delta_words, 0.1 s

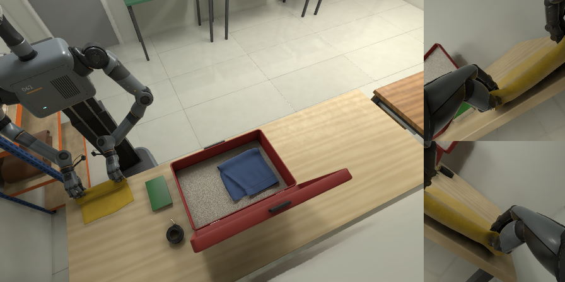R -763 1118 375, 19 89 -41, 35 -45 -82, 6, tips 17 37 123, 25 59 124, 6 60 123, -13 57 121. L -585 1123 460, 18 90 -40, -36 44 82, 8, tips 19 -35 124, 25 -59 125, 6 -61 125, -13 -56 121. Base. Camera 1172, -3 85 53, 100 4 0

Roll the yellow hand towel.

R right 2 up 5 near 5 tipaway 5 tipleft 3 close 6t503520493i499488496m500495499r500499500 L right 2 up 5 near 6 tipaway 5 tipleft 3 close 8t499489497i499507498m500503499r500501500 B500500500
